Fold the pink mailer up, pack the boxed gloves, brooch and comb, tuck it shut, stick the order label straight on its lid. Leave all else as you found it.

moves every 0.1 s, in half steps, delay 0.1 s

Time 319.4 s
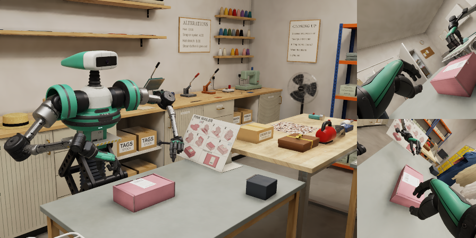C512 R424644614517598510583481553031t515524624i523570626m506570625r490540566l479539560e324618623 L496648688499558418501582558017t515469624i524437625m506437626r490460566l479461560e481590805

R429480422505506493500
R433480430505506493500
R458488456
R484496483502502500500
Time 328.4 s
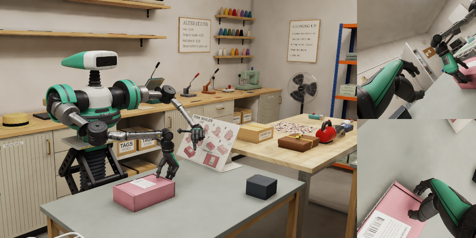C512 R483663656463585462561553559052t515513625i524581626m506580625r490540566l478539559e407604640 L525632700500557418501582557046t515484624i524423625m506423626r490460566l479461560e482581806

R454498456e457508452
R452498454i500499500e454506454
R452502456
R456500458i500498500
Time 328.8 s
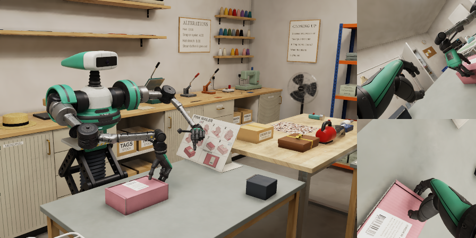C512 R473663648462585463561553559053t515513625i524581626m506581625r490540566l478539559e398605629 L525632700500558418501582558046t515484624i524423625m506423626r490460566l479461560e482581806

R460500461m500499500
R467500467e466510479
R480500482
hold
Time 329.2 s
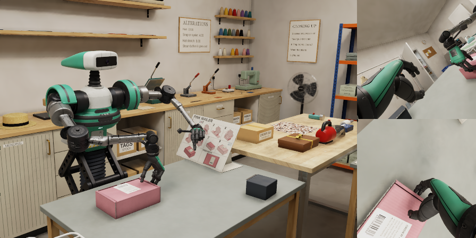C512 R465663640462585463561553559053t515513625i524581626m506581625r490540566l478539559e390607623 L525632700500558418501582558046t515484624i524423625m506423626r490460566l479461560e482581806

hold
hold
R500500500i500500499
R500496500i500501500
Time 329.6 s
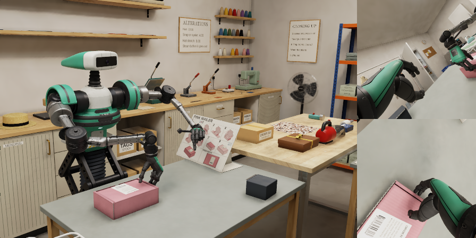C512 R464663639462585463561553559052t515513625i524580626m506580625r490540566l478539559e389607623 L525632700500558418501582558046t515484624i524423625m506423626r490460566l479461560e482581806

R504476504i500501500
R509450509
R505432506500500498500
R491428495502500498500
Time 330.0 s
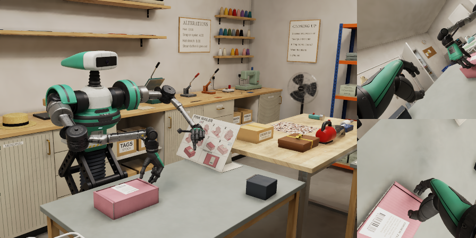C512 R465656640462585463561553559052t515513625i524581625m506580625r490540566l478539559e390605623 L525632700500558418501582558046t515484624i524423625m506423626r490460566l479461560e482581806

R468440475507504493500
R444458459511506487500
R423478445514510481500
R410492438518512478500
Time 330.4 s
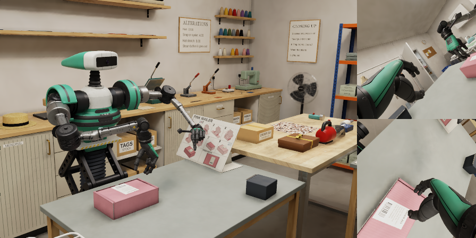C512 R458645635468589469566545560052t515513625i524580625m506580625r490540566l478539559e382603617 L525632700500557418501582557046t515484624i524423625m506423626r490460566l479461560e482581806

R406496434518512478500
R406496434518510478500
R408496434518510478500e357482491
R408498434518512478500
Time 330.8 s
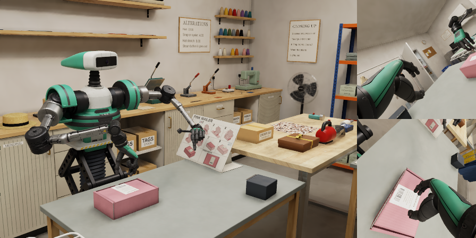C512 R439644621482597482577525559052t515513625i524580625m506580625r490540566l478539559e353605610 L525632700500557418501582557046t515484624i524423625m506423626r490460566l479461560e482581806

R405496432518512476500
R405498432520510476500
R406498434520510478500
R406500434518512478500
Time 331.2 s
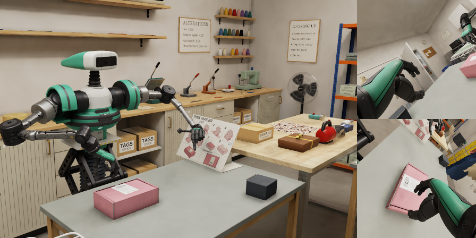C512 R420644608498600496584503555052t515513625i524580625m506580625r490540566l478539559e324597612 L525632700500557418501582557046t515484624i524423625m506423626r490460566l479461560e482581806

R406500434518512478500
R412498438518510478500
R446498459511506485500
R481498486
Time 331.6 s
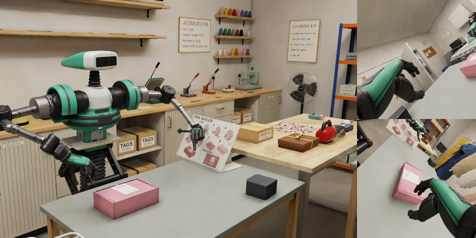C512 R402643595514599508587484547052t515513625i524580625m506580625r490540566l478539559e307583619 L525632700500557418501582557046t515484624i524423625m506423626r490460566l479461560e482581806

hold
R502500502
hold
R500490500e500494500 L498490500e498494500
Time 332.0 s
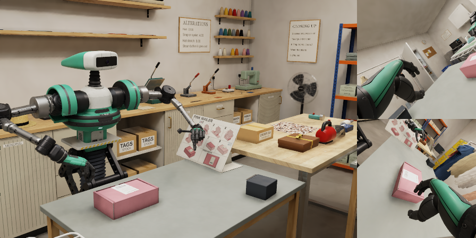C512 R401643595515598508587483547052t515513625i524580625m506580625r490540566l478539559e306581619 L525632700500558418501582558046t515484624i524423625m506423626r490460566l479461560e482581806

R500474502e498480502 L498474500e496482502
R500458500e498468504 L500458502e494470505
R498450500e498462504 L500450502e494462505
R500440500e496460504 L500440500e494454505
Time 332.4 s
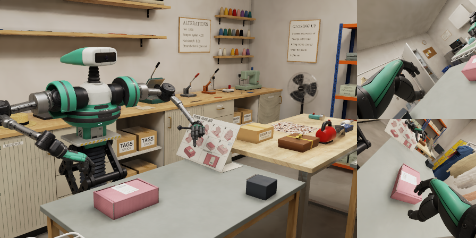C512 R401637595515598508587483547052t515513625i524580625m506580625r490540566l478539559e306578620 L525626700500557418501582557046t515484624i524423625m506423626r490460566l479461560e482577806

R500446502e498464504 L500444500e496456504
R500454500e498468504 L500454500e496462502
R500458500e500468504 L500458500e496466502
R502456500e500466504 L500456500e496464502
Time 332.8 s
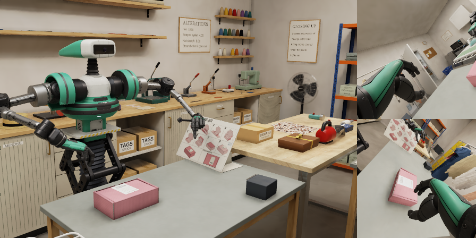C512 R401625595515598508587483547052t515513625i524580625m506580625r490540566l478539559e305570621 L525615700500557418501582557046t515484624i524423625m506423626r490460566l479461560e480568807

R500458500e500468504 L498458500e496464500
R500464500e500474504 L500464500e498468500
R500478500e502486504 L500480500e498482498
Re500500504
